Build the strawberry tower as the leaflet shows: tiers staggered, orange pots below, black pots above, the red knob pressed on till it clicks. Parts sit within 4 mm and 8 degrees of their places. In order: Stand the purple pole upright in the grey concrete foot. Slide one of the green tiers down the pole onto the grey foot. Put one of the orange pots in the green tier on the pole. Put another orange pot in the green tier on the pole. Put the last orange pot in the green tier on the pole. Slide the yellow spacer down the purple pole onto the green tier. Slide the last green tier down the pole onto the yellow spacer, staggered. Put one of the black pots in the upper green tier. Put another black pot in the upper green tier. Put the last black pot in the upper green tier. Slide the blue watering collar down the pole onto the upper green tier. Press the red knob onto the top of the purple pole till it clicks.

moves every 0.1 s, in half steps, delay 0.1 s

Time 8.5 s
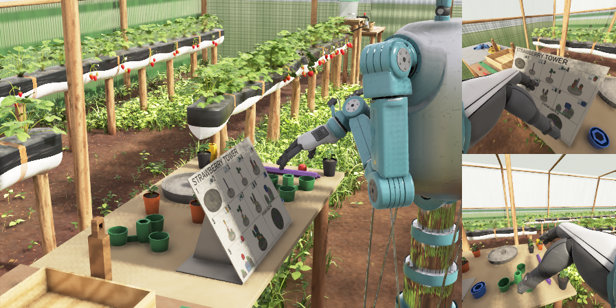C517 R609613751426564479450469581096t515488623i521606624m504606625e716615707 L547631667465581547581500559096t515512623i521394624m504394625e596627596

hold
L485496496
L464490491
L439484486
L420480484
L412478482
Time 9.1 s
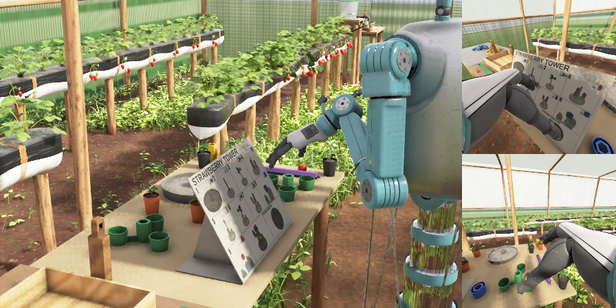C517 R609613751426564479450469581096t515488623i521606624m504606625e716615707 L538628665466581547581500559096t515512623i521394624m504394625e592627596

L411476479
L426480483
L448486488
L469492493
hold
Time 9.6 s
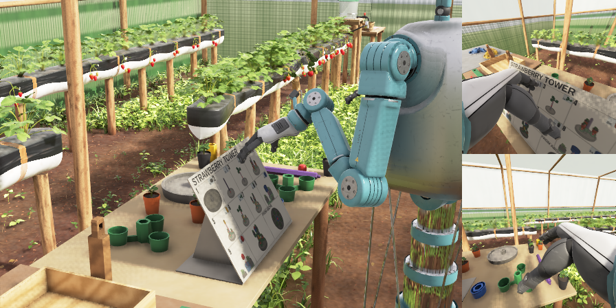C517 R609613751426564479450469581096t515488623i521606624m504606625e716615707 L519623660466581547581500559096t515512623i521394624m504394625e579626597

L498498499
hold
L500500500
hold
L496496502501500506500
L489488504501500511500
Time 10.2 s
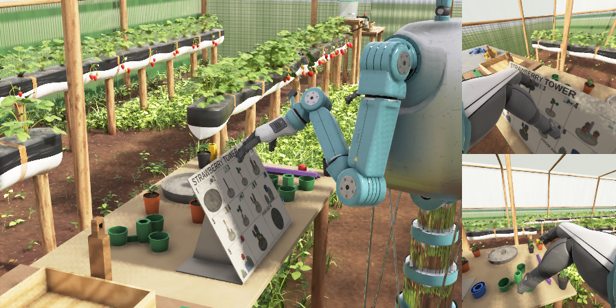C517 R609613751426564479450469581096t515488623i521606624m504606625e716615707 L518623660465581547581500559096t515512623i521394624m504394625e578626597

L484480507502500520500e483496489
L478470511503500528500e479494485
L476460517505502535500e478492482
L478450523507506542500e475490480
L483442530508510550500e471488476
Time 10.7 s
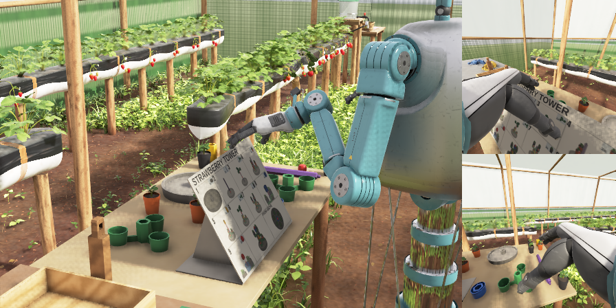C517 R609613751426564479450469581096t515488623i521606624m504606625e716615707 L511613664445566551579522558096t515512623i521394624m504394625e573624593

L492434538508516556500e468486473
L508428548509526562500e463482470
L528428557508534563500e460478467
L552434563504542565500e457474467
L576446568498550568500e455470466
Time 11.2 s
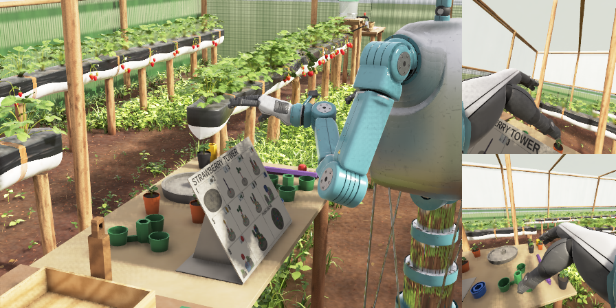C517 R609613751426564479450469581096t515488623i521606624m504606625e716615707 L514595677433530568570557544096t515512623i521394624m504394625e565621587

L598464570490556569500e451466468
L613482567482558573500e448464475
L624502557475556578500
L630524550470554581500
L635542546467554579500e463474498
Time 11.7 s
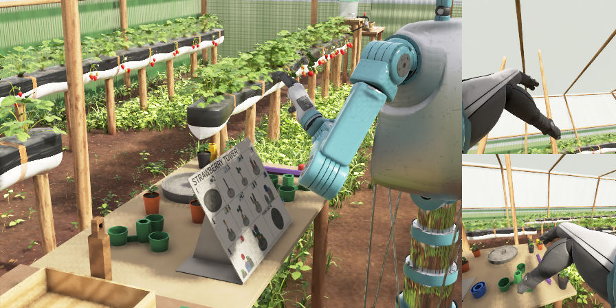C517 R609613751426564479450469581096t515488623i521606624m504606625e716615707 L544588695463507593528596504096t515512623i521394624m504394625e553612581

L633554542466552570500e484492507
L619560538466546557500e503508513
L599560534465538546500e514516517
L576566531461530538500e520520519
L557572526458520535500e523522519
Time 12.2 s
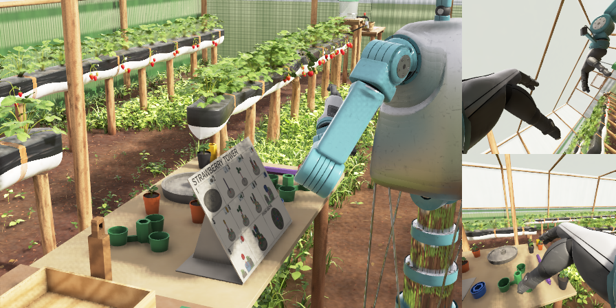C517 R609613751426564479450469581096t515488623i521606624m504606625e716615707 L576604705495527596469591473096t515512623i521394624m504394625e550612583

L535576521456512534500e523522519
L519576515458506533500e523520519
L498578509457498530500e524520517
L485574503457492527500e526518516
L473566498458486525500e526516516
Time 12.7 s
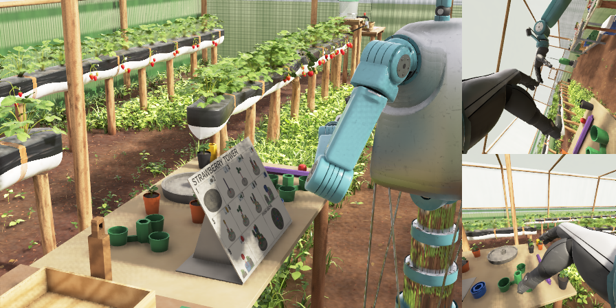C517 R609613751426564479450469581096t515488623i521606624m504606625e716615707 L582627709488560579443561445096t515512623i521394624m504394625e557617588

L464558494461482522500e523514516
L460552488464478519500e523514513
L459544484466478516500
L458536481470478514500
L462530480474478512500
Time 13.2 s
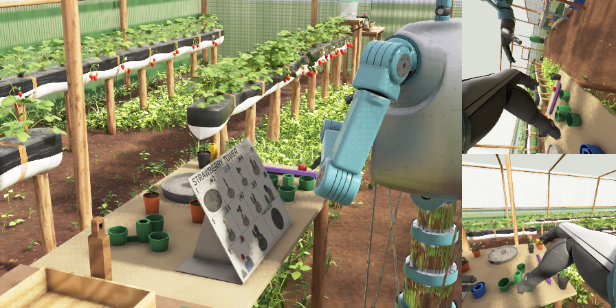C517 R609613751426564479450469581096t515488623i521606624m504606625e716615707 L570643704461579548449525418096t515512623i521394624m504394625e564622592

L467522481478480511500
L473516483482484509500
L479512485486486507500
L486508489490490502500
L492504494494494501500
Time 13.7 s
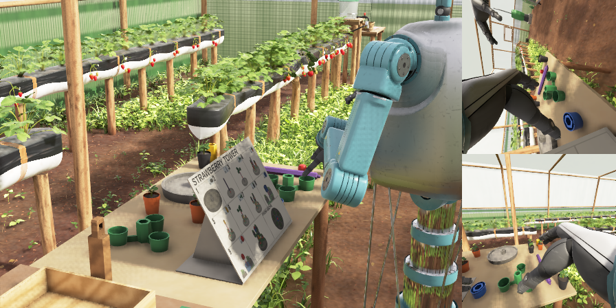C517 R609613751426564479450469581096t515488623i521606624m504606625e716615707 L563647699450581530460509409096t515512623i521394624m504394625e567623594

hold
hold
hold
B502499499
B508494498
B518486496
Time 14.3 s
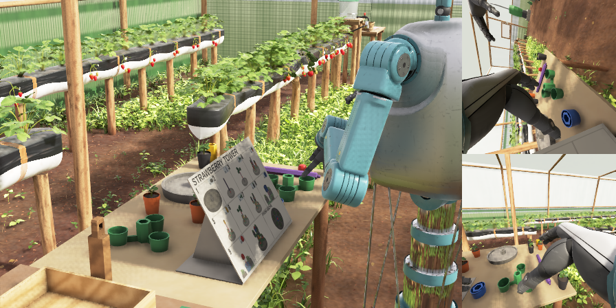C517 R609613752426564479450469581096t515488623i521606624m504606625e716615709 L562647700450582528461508408096t515512623i521394624m504394625e568623596

B527479493
B535473490
B542468488
B547465487
B549463487
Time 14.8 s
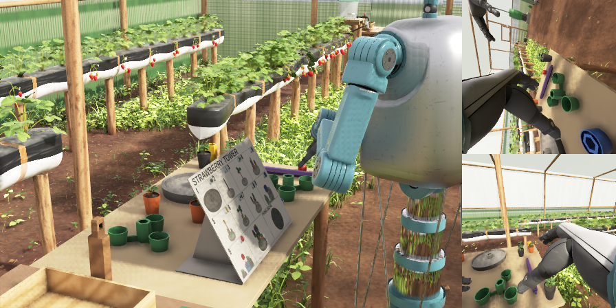C517 R611613776425564482453469583096t515488623i521606624m504606625e717615725 L562647725451582530458508410096t515512623i521394624m504394625e565623617

B549462487
B548463487
B544466488
B539470489
L500500497 B532475491
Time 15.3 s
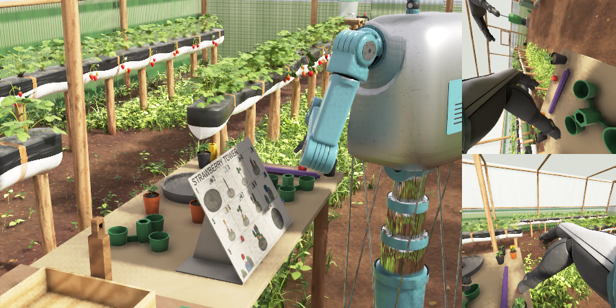C517 R615613811425564485457469585096t515488623i521606624m504606625e718615755 L564647763452582532454507412096t515512623i521394624m504394625e561623655

B524482494
B515489496
B506496498
hold
hold
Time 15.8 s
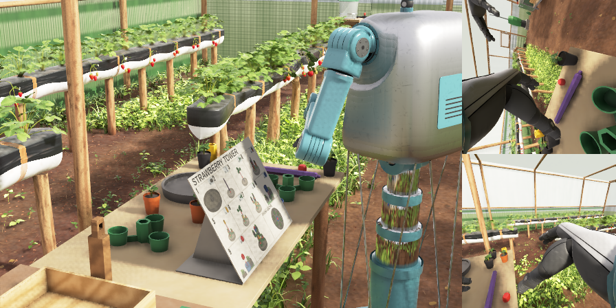C517 R617613823424564486459469586096t515488623i521606624m504606625e719615769 L565647776453582533452507413096t515512623i521394624m504394625e560623672

hold
hold
hold
hold
L497518516500498500500t500498501i500502501m500503500
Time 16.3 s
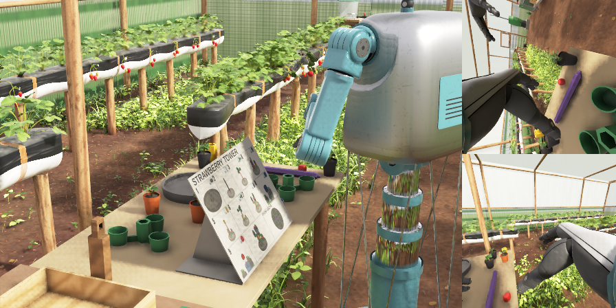C517 R617613822424564487459469586096t515488623i521606624m504606625e719615768 L565647775453582533452508413096t515512623i521394624m504394625e560623671

L496538536500496500500t500492501i500508501m500508500
L494558555500492500500t500489501i500511501m500512500
L491570568500490500500t500488500i500512500m500512500
L491576570500492500500t500488500i500511500m500512500
L494570567502492501500t500488500i500511500m500512500
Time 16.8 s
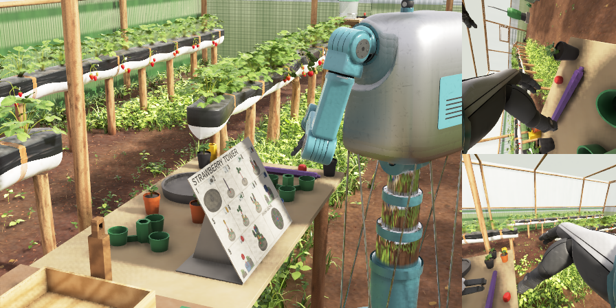C517 R617613823424564487459469586096t515488623i521606624m504606625e719615768 L563663790451582529458507409072t515497624i521410625m504409625e566626684

L497554551502494501500t500486500i500512500m500512500
L498536534500496500500t500498500i500500499m499500500
L497518516t500489499i500505499m500503499
L499506504t499500500i500503500m500503500
Lt500497500i500505500m500505500
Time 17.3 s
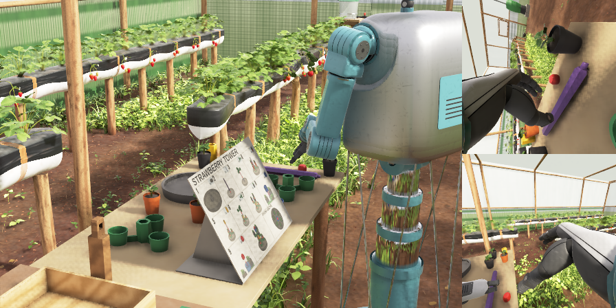C517 R617613823424564487459469586096t515488623i521606624m504606625e719615768 L562672798449582528461507408050t515484624i521420625m504418625e570626692

Lt500499500i500503500m500504500
Lt501486498i500508499m500503499
Lt500499500i500501500m500502500
Lt500493499i500505500m500503500
Lt500506501i500497501m500500501
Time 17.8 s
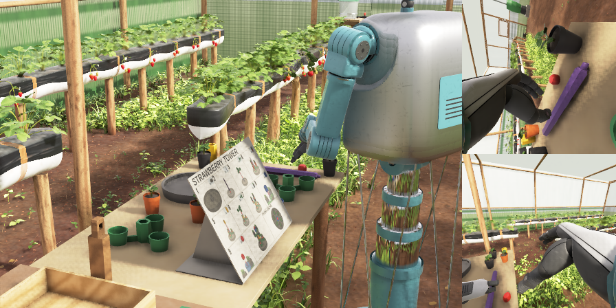C517 R617613823424564487459469586096t515488623i521606624m504606625e719615768 L562672798449582528461507408039t515478624i521426625m504424625e570626692

L497502500t500505501
L489514504
L481528510
L475538515
L472540516
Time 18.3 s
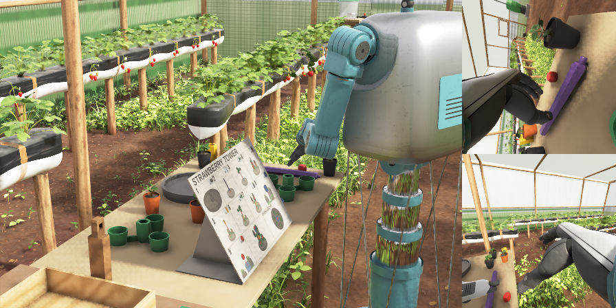C517 R617613823424564487459469586096t515488623i521606624m504606625e719615768 L559676799449582528461507408044t515483625i521424626m504424626e569626693

L473538514500498500500
L477536509
L482530509
L486522507
L493510505
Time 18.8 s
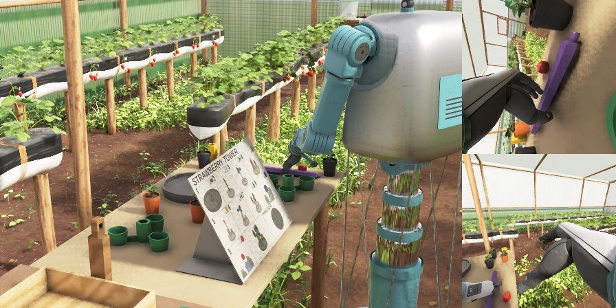C517 R617613823424564487459469586096t515488623i521606624m504606625e719615768 L553686803449582527462507408044t515483625i521424626m504424626e567624700

L497504500
hold
L500500500
hold
L502504501
L502508501
L500510500
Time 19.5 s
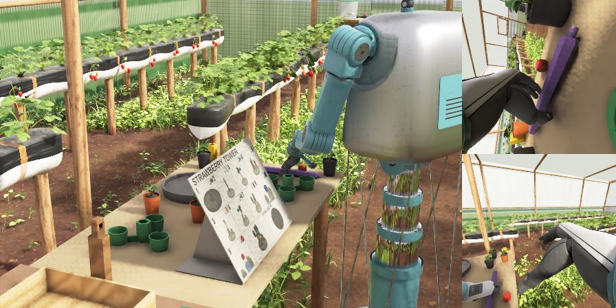C517 R617613823424564487459469586096t515488623i521606624m504606625e719615768 L552687803449582527462507408044t515483625i521424626m504424626e568624701

L500512500500502500500
L498500499500500500500
hold
hold
hold
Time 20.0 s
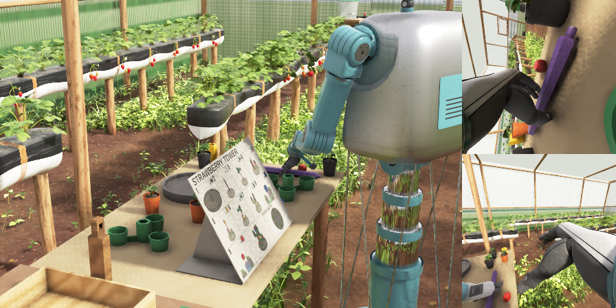C517 R617613823424564487459469586096t515488623i521606624m504606625e719615768 L552687803449582527462507408045t515483625i521424625m504424626e568624701

hold
hold
L498500499t501494500i500505500m500505500
hold
Lt500494500i500505500m500506500
Lt500495500i500506500m500506500
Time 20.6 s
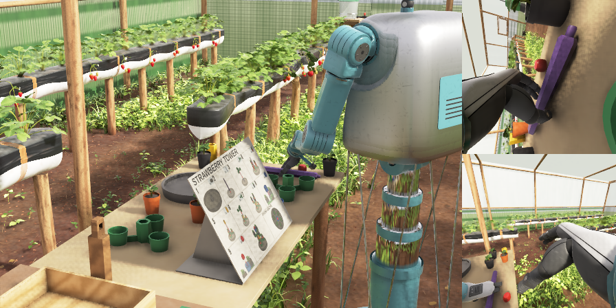C517 R617613823424564487459469586096t515488623i521606624m504606625e719615768 L552687803449582527462507408037t515479625i521427626m504427626e568624701

Lt500495500i500505500m500506500
Lt500495500i500506500m500506500
Lt500495500i500506500m500506500
Lt500499500i500503500m500506500
L500500500500502500500t500495499i500503499m500501499
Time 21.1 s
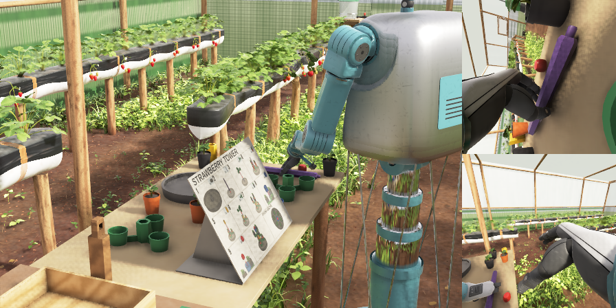C517 R617613823424564487459469586096t515488623i521606624m504606625e719615768 L552687803449582528462507408023t515473625i521435626m504436626e568624701

Lt501489497i500505498m500501498
Lt501484496i500507498m500503498
L500500500i500508497
L500488500i500509497m501506498
L500464500t501489497i499508498m501505498
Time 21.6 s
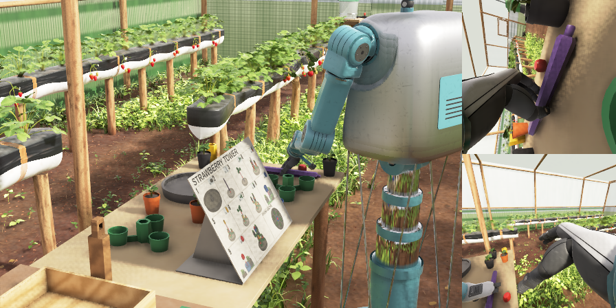C517 R617613823424564487459469586096t515488623i521606624m504606625e719615768 L552687803449582528461507408021t515471624i521436625m504436625e567624700

L500442500t500491498i499506499m500504499
L501430498
L501432498t500490497i500507498
L500444500t501488497i500508498
L499464502t501487496i500509497m501505498
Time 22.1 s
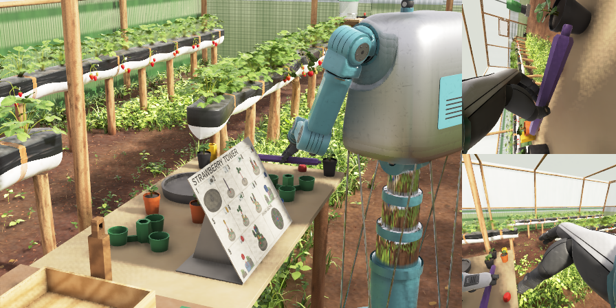C517 R617613823424564487459469586096t515488623i521606624m504606625e719615768 L552673803449582528461507408021t515472625i521436626m504436626e563624697

Lt501486496
hold
hold
Li499508498
hold
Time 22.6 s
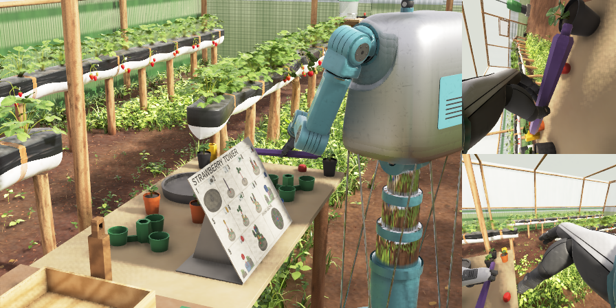C517 R617613823424564487459469586096t515488623i521606624m504606625e719615768 L552668803449582528461507408020t515471624i522436625m505436625e562623696

hold
L495494496501492496500
L486488491501482493500
L477482487500474490500e507504495
L473478483500470487500e497500495
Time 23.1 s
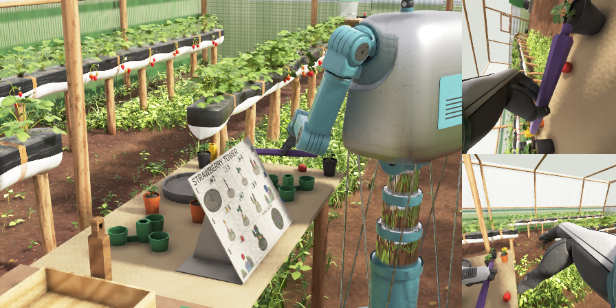C517 R617613823424564487459469586096t515488623i521606624m504606625e719615768 L551667802450583525467509406020t515471624i521436625m505436625e564624696

L468476482500466487500e488496495
L470478480502464488500e480494496
L470478480505464488500e483496496
L468476482505466488500e487496497
L468476482505466488500e488496498
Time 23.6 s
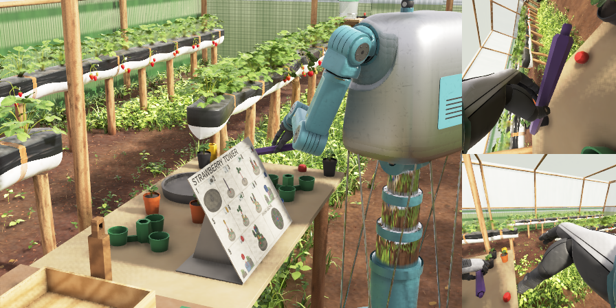C517 R617613823424564487459469586096t515488623i521606624m504606625e719615768 L543661796454588512499512401020t515471624i521436625m505436625e560623695

L470478480505464488500e498500499
L470478480507464488500e504502498
L471478482507466488500e494498498
L470478480508466491500e496498499
L470478480509464492500e507502501
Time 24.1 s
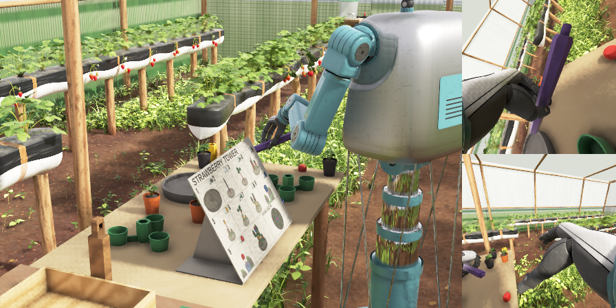C517 R617613823424564487459469586096t515488623i521606624m504606625e719615768 L535656791463593503532516407020t515471624i521436625m505436625e559623694

L471478479510464490500e507502501
L471478479510466490500e492498501
L470478480509466492500e492498501
L470480480511464493500e503500505
L472478480512464495500e505500504
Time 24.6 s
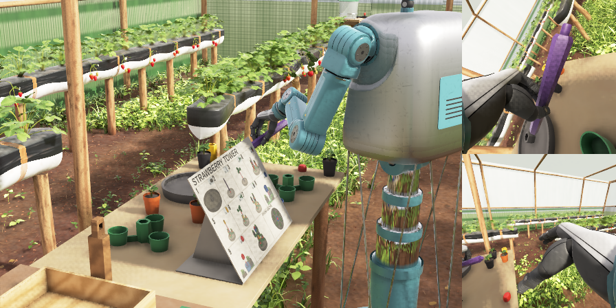C517 R617613823424564487459469586096t515488623i521606624m504606625e719615768 L527650785470596501562520424020t515471624i521436625m505436625e558623694

L472478480512466495500e490496500
L471480479514466493500e492496501
L471480479515466494500e502500504
L472480480514466496500e502500504
L472480480514466496500e487496503
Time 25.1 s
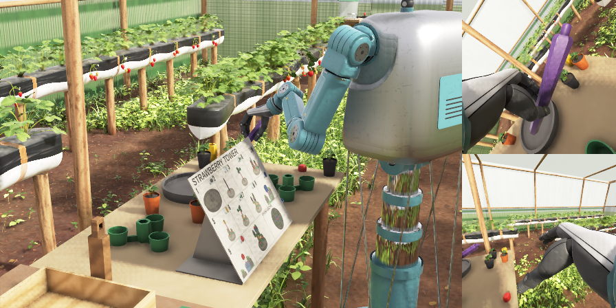C517 R617613823424564487459469586096t515488623i521606624m504606625e719615768 L519644779476597504584523451020t515471624i521436625m505436625e558622694

L471478479515466497500e489496504
L471480479515466497500e501500506
L470482480516466500500e508500509
L473484483516468500500e498498506
L483490489508480499500e492496504
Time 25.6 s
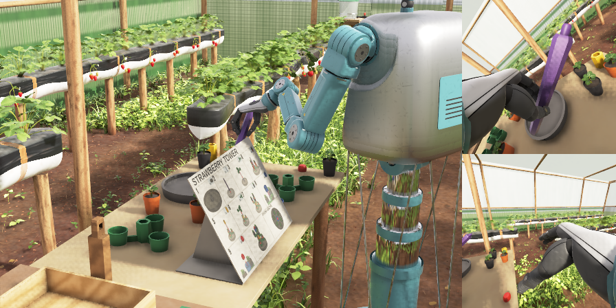C517 R617613823424564487459469586096t515488623i521606624m504606625e719615768 L512639774476596511595526484020t515471624i521436625m505436625e557622696

hold
hold
hold
L486492491507486501500
L474486484514472501500
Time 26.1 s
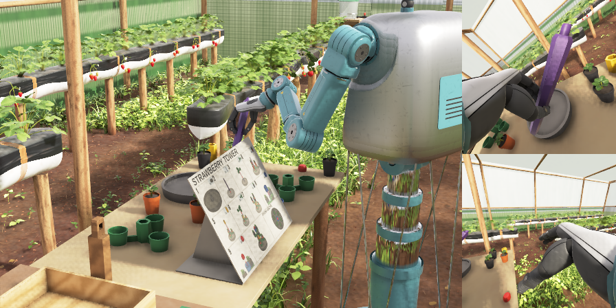C517 R617613823424564487459469586096t515488623i521606624m504606625e719615768 L509638773475596512596526493020t515471624i521436625m505436625e556621696

L468486482517468501500t502487497m500506498e486494504
L467488483519466502500e479492503
L466488482519466502500
L467490483517468501500
L466490485517468504500
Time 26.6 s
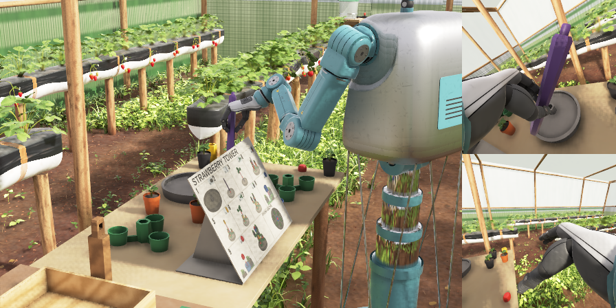C517 R617613823424564487459469586096t515488623i521606624m504606625e719616768 L501635769469593519593525525020t516471625i521436625m504437625e555621698

L465492486518466507500
L465496486518466507500
L465496486519468505500
L463498488518468507500
L464500491516468508500
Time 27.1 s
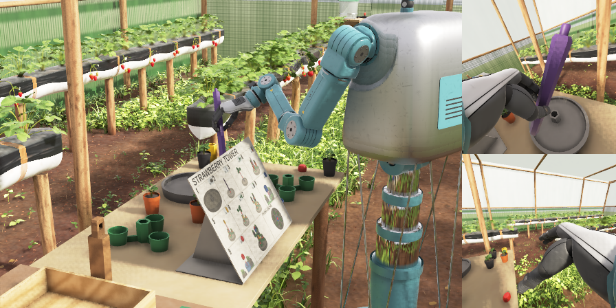C517 R617613823424564487459469586096t515488623i521606624m504606625e719616768 L491633765459588524580522556020t516471625i521436625m504437625e556620702

L464500491518468510500
L465502492518470510500
L464504494518470510500e489486522
L464506494520468511500e487484523
L461506494518468512500
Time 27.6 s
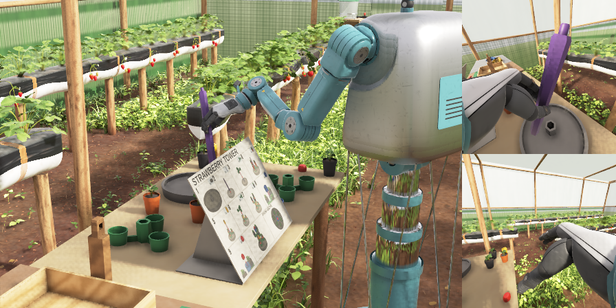C517 R617613823424564487459469586096t515488623i521606624m504606625e719615768 L481633763445580524558516580020t516471625i521436625m504437625e555617709

L463508495518470512500
L464510496517470514500
L464512499517470514500
L466512501515472513500
L469510500515474513500
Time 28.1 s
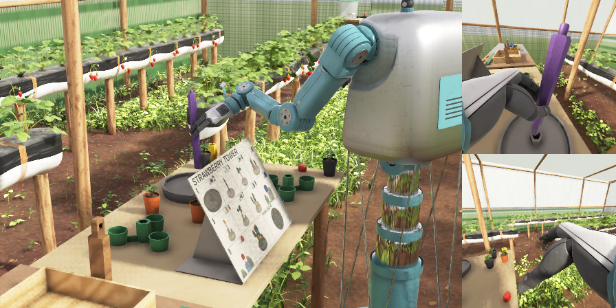C517 R617613823424564487459469586096t515488623i521606624m504606625e719615768 L470636761430569518531507595020t516471625i521436625m504437625e552611717

L476508501512480510500
L484504500508486506500
L493502499
hold
hold
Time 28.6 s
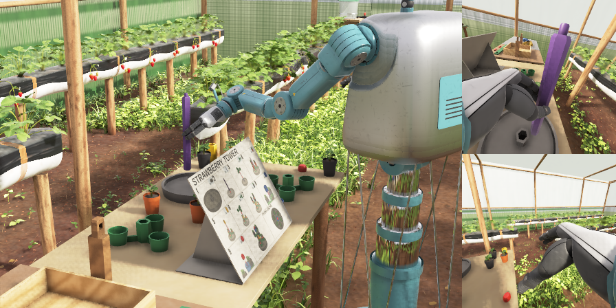C517 R617613823424564487459469586096t515488623i521606624m504606625e719615768 L464637761422562512515500599020t516471625i521436625m504437625e548604724

hold
hold
L513502497500496500500
L526506493497494500500t500487496m500505498
L533512491497492500500
L530516491496492499500
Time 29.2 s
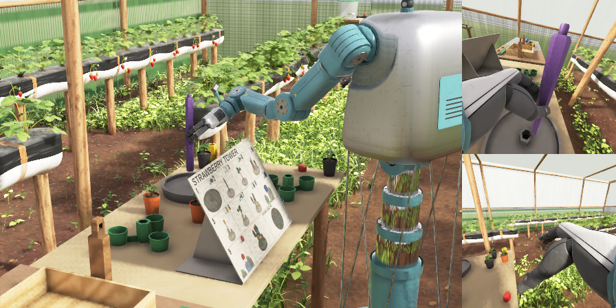C517 R617613823424564487459469586096t515488623i521606624m504606625e719615768 L468639760422562508511501599020t515471624i521436625m504436625e550606724

L521518494
L511518496498496499500
L504510498500498500500
L502502501
hold
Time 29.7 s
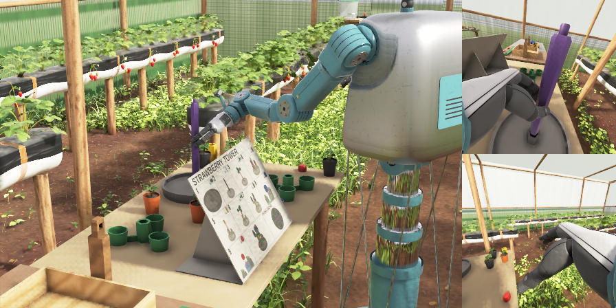C517 R617613823424564487459469586096t515488623i521606624m504606625e719615768 L471642759422562505508503600020t515471624i521436625m504436625e552607724

hold
hold
L500502500500498500500
L500504500501496498500
L499508502503496500500
L499510502
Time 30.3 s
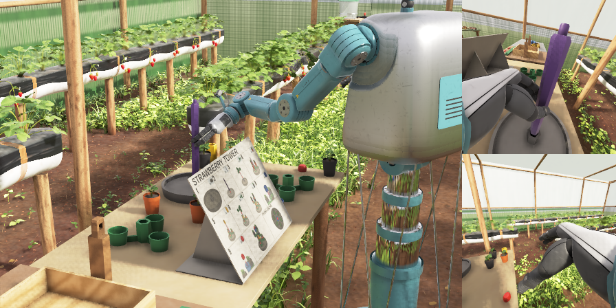C517 R617613823424564487459469586096t515488623i521606624m504606625e719615768 L471643759422563504507502600020t515471624i521436625m504436625e552606725

L500510500
L501510498
L502510501
L502510501
L500510500
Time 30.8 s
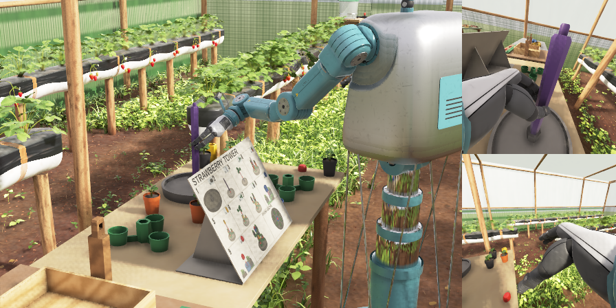C517 R617613823424564487459469586096t515488623i521606624m504606625e719615768 L471646759422562504506501600020t515471624i521436625m504436625e551605726

L500510500
L500510500
L500510500
L500510500
L502510501
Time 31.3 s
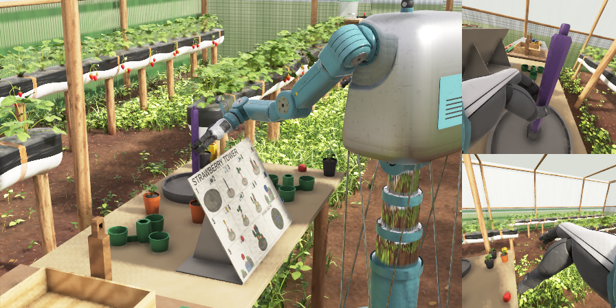C517 R617613823424564487459469586096t515488623i521606624m504606625e719615768 L471648759422562504506501600020t515471624i521436625m504436625e551604727

L502510501
L500510500
L500510500
L500510500
L500508500
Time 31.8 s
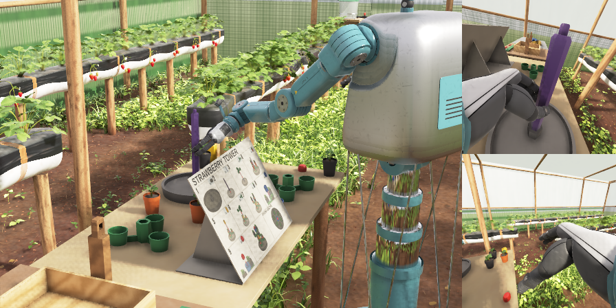C517 R617613823424564487459469586096t515488623i521606624m504606625e719615768 L471651759422562504506501600020t515471624i521436625m504436625e550603728

hold
hold
L500500500
hold
hold
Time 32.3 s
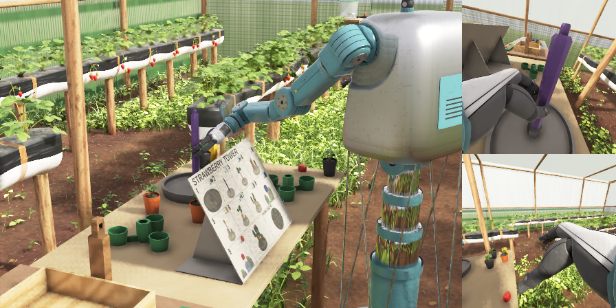C517 R617613823424564487459469586096t515488623i521606624m504606625e719615768 L471652759422562504506501600020t515471624i521436625m504436625e550602728

hold
L500502500t501489497m500505498
L500504500t501495499i500503499m500502499
L501506498t500501500i500499500m500499500
hold
Lt499502500i500498500m500498500
Lt499502500i500497500m500497500
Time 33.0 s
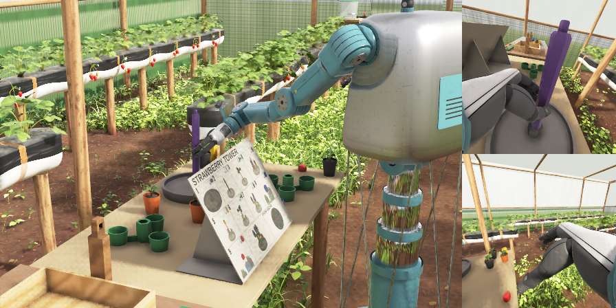C517 R617613823424564487459469586096t515488623i521606624m504606625e719615768 L471653759422562504506501600024t516473624i522435625m504435625e550602728

Lt499504500i500495500m500495500
L502496501t500509500i500490500m500490500
L516482500t500513500i500487500m500487500
L533466498t500510500
L552458496498506499500
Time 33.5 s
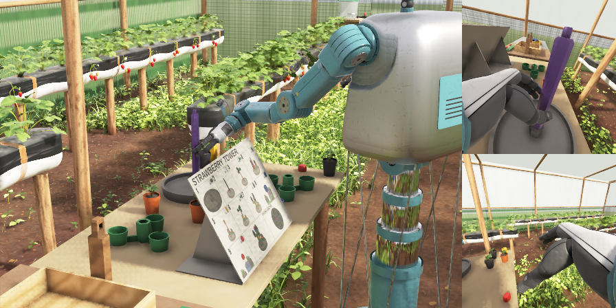C517 R617613823424564487459469586096t515488623i521606624m504606625e719615768 L474650759422563504506501600047t515484624i522422626m504422625e552604727

L562458497498514499500
L562482497498526499500
L558506499497534497500
L551526498497536497500
L547536497497538497500
